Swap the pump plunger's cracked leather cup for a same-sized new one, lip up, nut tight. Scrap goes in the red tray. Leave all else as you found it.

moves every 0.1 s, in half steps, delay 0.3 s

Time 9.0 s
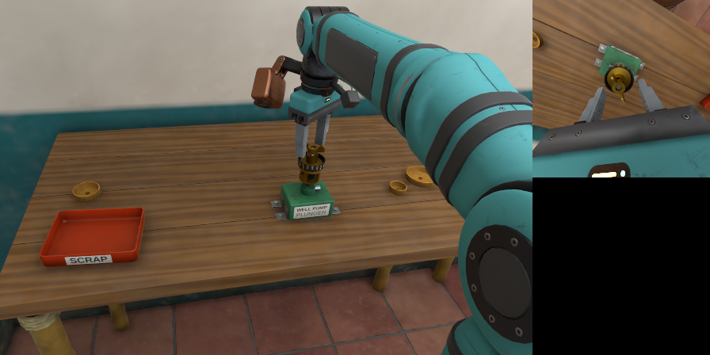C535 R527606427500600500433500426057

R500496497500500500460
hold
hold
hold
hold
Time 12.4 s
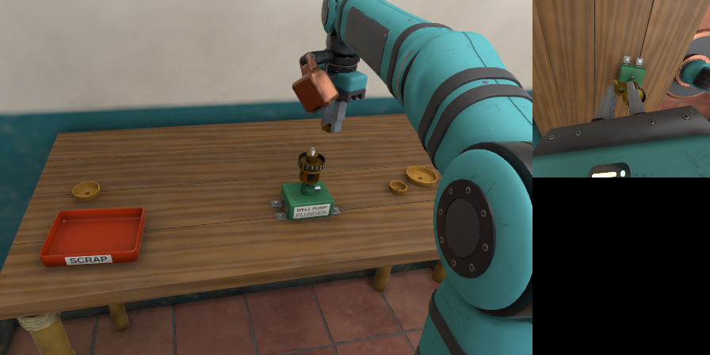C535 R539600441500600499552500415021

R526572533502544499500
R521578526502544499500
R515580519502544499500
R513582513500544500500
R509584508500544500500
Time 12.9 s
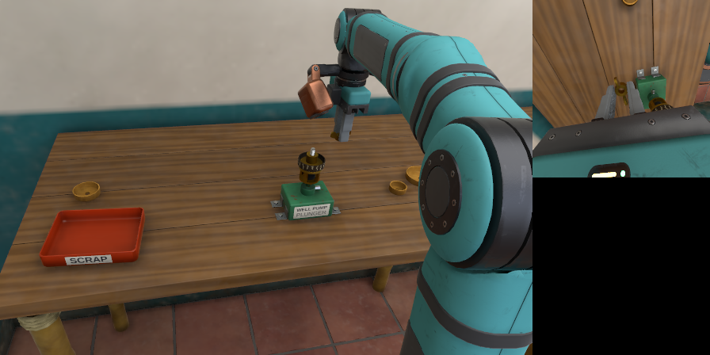C535 R547612451500600499520499402021

R508584507500544500500
R504578502503542500500
R503570500503536500500
R499552498503524500500
R499536498500512500500
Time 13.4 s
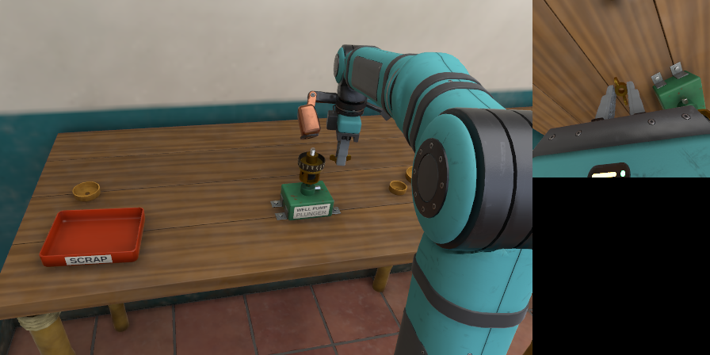C535 R550631455500600499487499401021

R499518498
hold
hold
hold
R499498498500500500517
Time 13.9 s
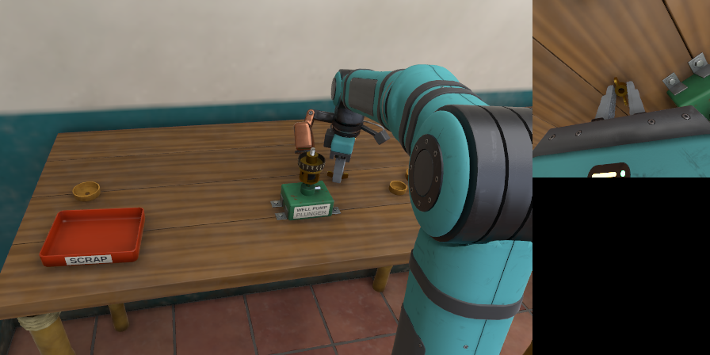C535 R550642455500600500470500405021

hold
hold
hold
hold
hold
R500484497
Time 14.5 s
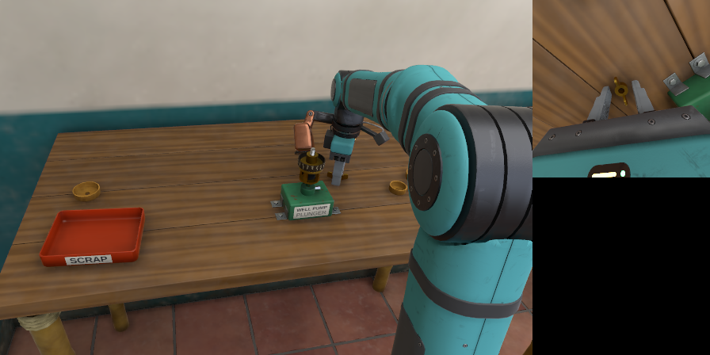C535 R550643455500600500470500405038

R500466497
R500434497504500499500
R497406497506500498500
R494382492509500498500
R489372486510500497516
R483372475510500497500
R475376463509500495500
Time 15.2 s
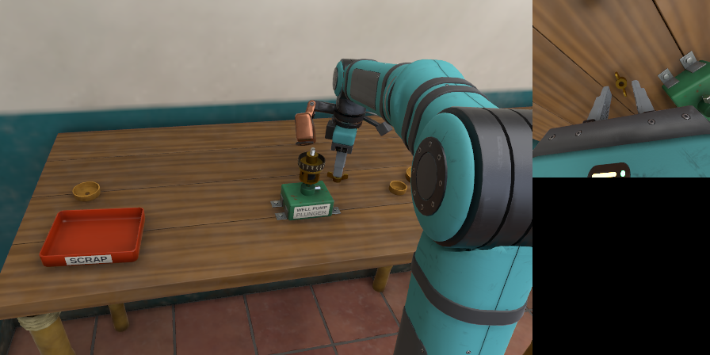C535 R550634455500600501470501405038

R464388446509500495500
R452402431510500497500
R441426414509500498500
R433448405509500498500
R430478397
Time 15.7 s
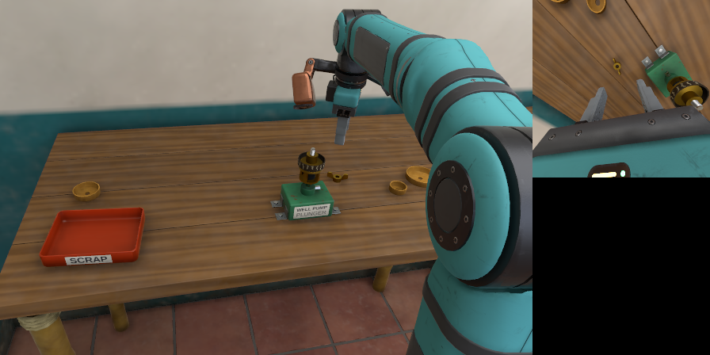C535 R546607450503600508470509405054

R432504400
R450542425
R473572457
R490574485
R498554494
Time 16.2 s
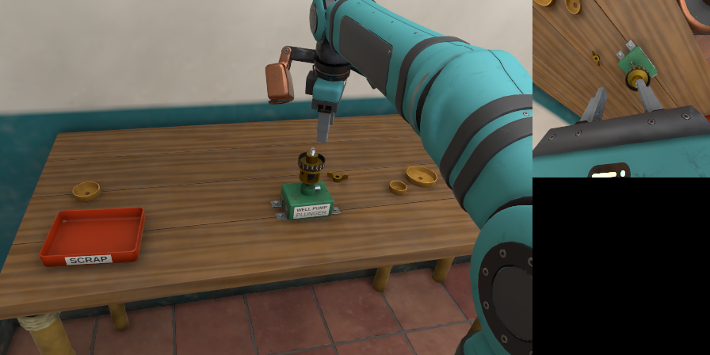C535 R532598430505599514470515406054

R499526496
hold
hold
R502498499
hold
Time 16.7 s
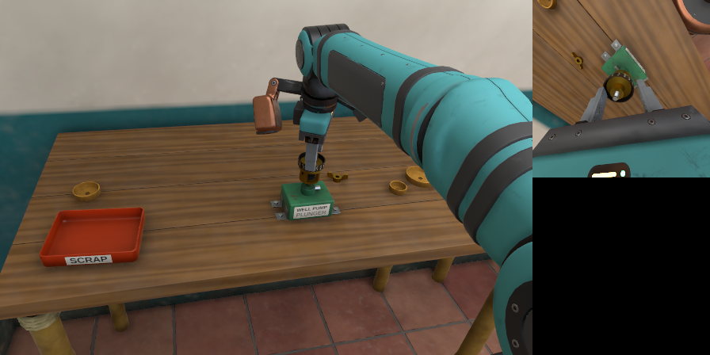C535 R528610425504599514470514406054

R502498499500500500483
hold
hold
hold
R499498498
R493498501
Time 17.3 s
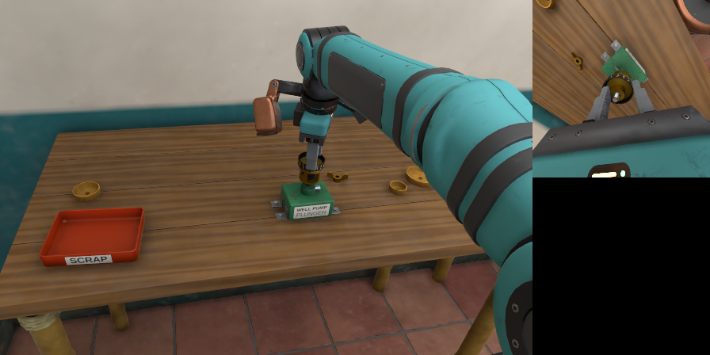C535 R529611425504599514470514406039

R486498501500500500509
R486498501
hold
hold
R502498499498500501510
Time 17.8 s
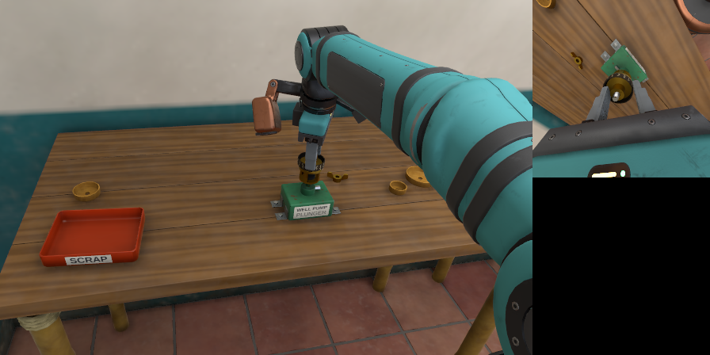C535 R528611425505599513470514406048

R505496503487500506500
R509494508472500510500
R509494511474500509500
hold
hold
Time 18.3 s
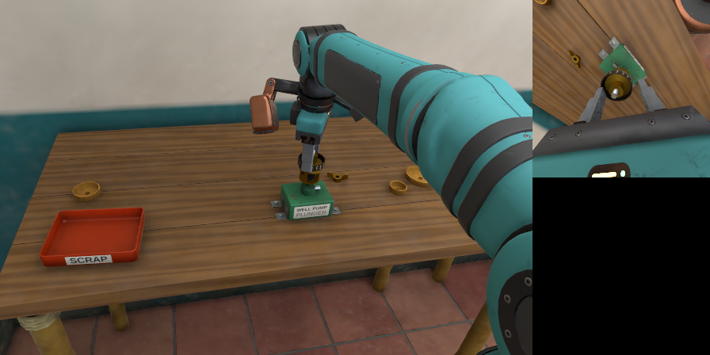C535 R527610425503599510470510405058

hold
hold
R499498498500500500461
hold
hold
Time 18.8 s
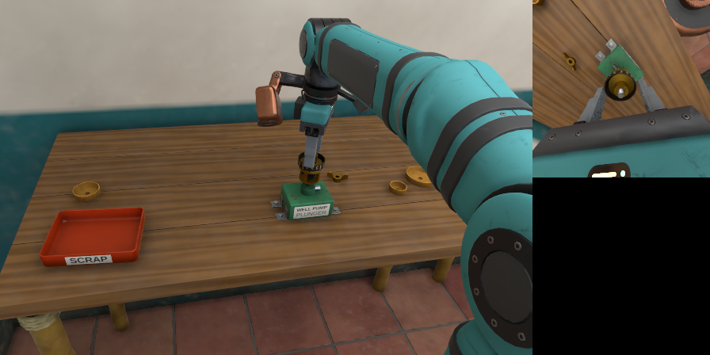C535 R528610427500600500470500405058

hold
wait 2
R502484499500500500495
R502468499
R502446499
R500432497
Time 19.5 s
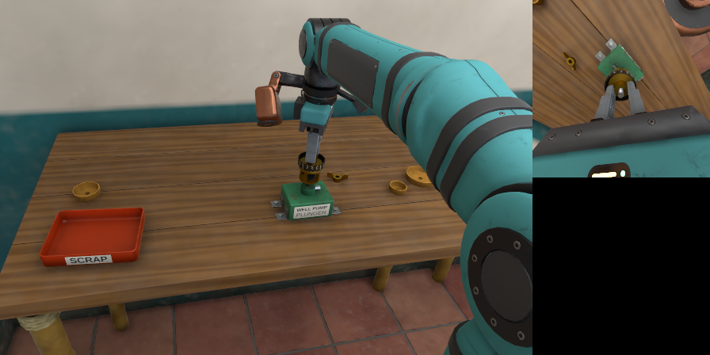C535 R528610427500600500470500405022

R497424497
R488426494
R454442491
R416464483
R387498478
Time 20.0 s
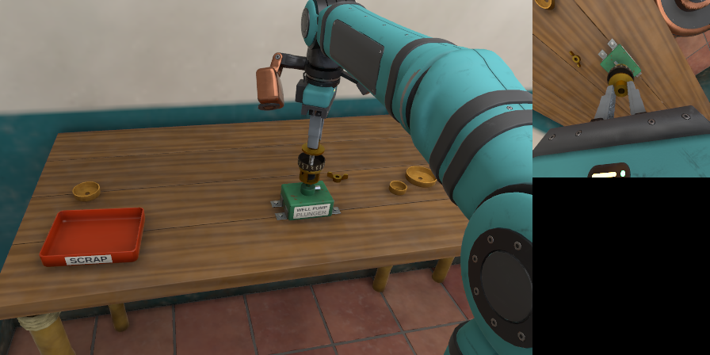C535 R528600427500600500470500405022

R380530476
R393566479
R412592481
R435614486
R453626489
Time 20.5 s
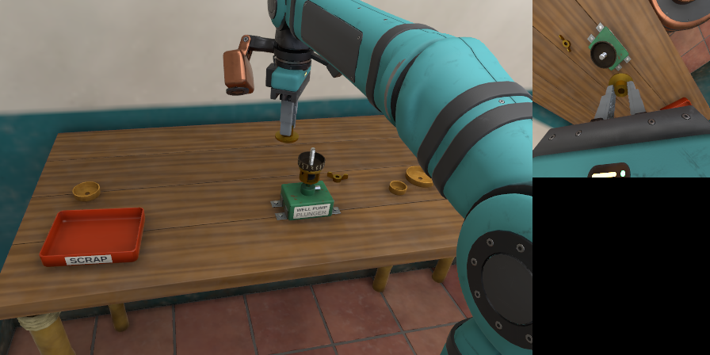C535 R511594424501600500470500405022

R468632492
R479630494
R488616494
R496596495
R500568497
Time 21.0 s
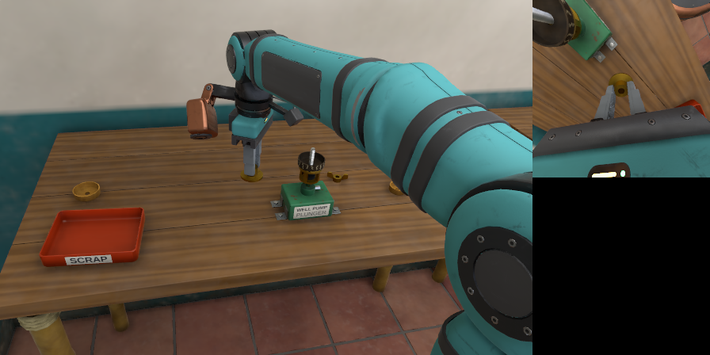C535 R496618421500600500470500405022

R500544497
R502520499
hold
R502498499
hold
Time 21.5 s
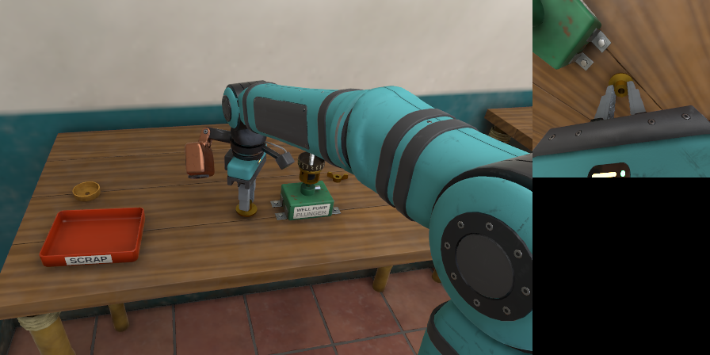C535 R495639421500600500470500405022

hold
R502498499500500500518
hold
hold
hold
hold
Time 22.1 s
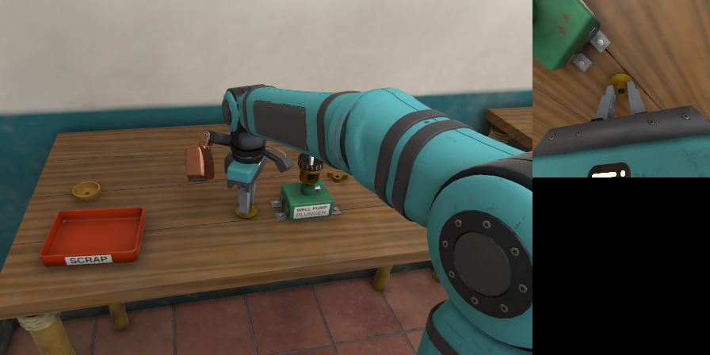C535 R495640421500600500470500405033

hold
R500484497
R500466497
R503432497
R506406501500500500533
R513382503
R520374502
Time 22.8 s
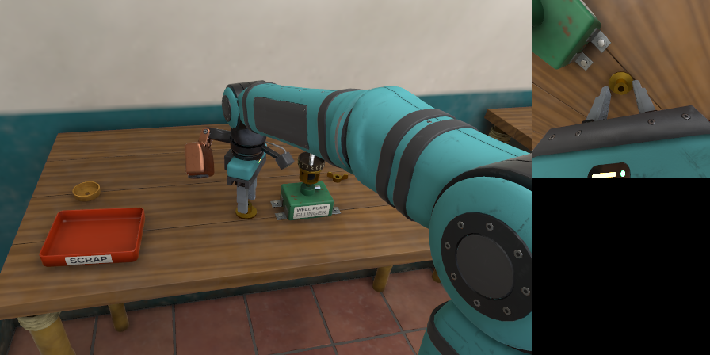C535 R495637420500600500470500405040

R534372504
R546376506
R568390511
R587406515
R608434518
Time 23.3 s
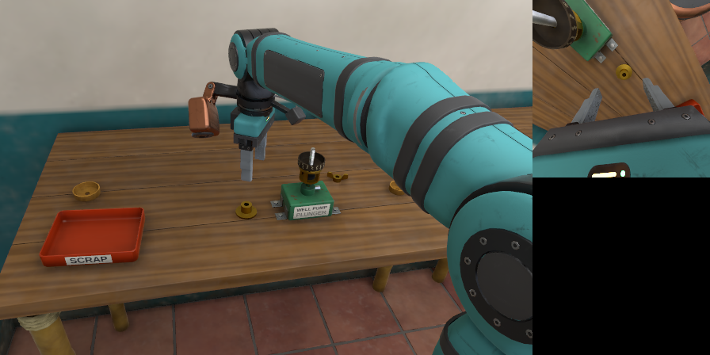C535 R499612421500600500470500405073

R616464519
R608510518
R587548515
R553578508
R525588503
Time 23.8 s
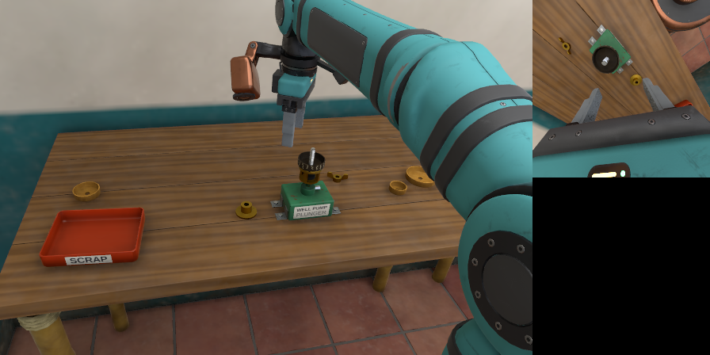C535 R519596425499600500470499405073

R506572498
R500548497
R500522497
hold
hold
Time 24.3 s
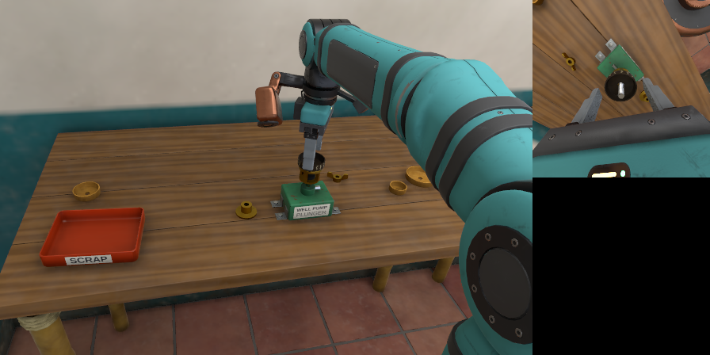C535 R528611427500600499470499405073

hold
R500498500501500502477
hold
R500498497
R500498497
hold
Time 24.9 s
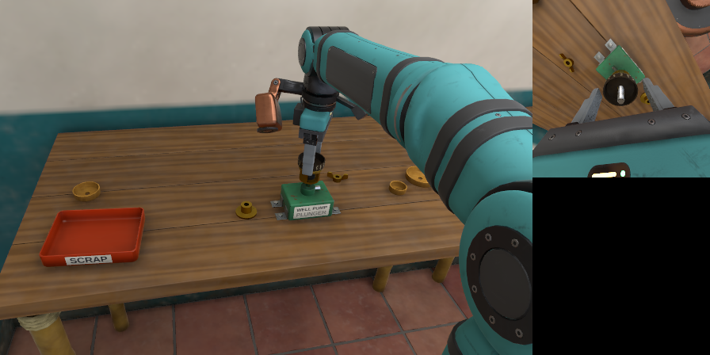C535 R528614427500600500470500405067

hold
R500484497500500500497
R500466497
R500444497
R500432500
